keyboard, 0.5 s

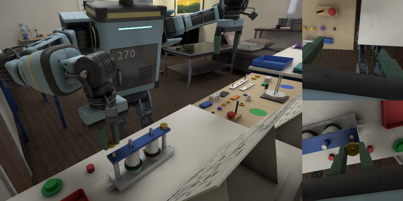R -126 311 375, 0 100 0, -77 0 -64, 24. L 326 149 780, 0 100 0, -86 0 -51, 110. Base. Camera 462, -2 45 90, 100 4 0

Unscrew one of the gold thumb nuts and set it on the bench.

R> a32 f40 w37 e39 x24
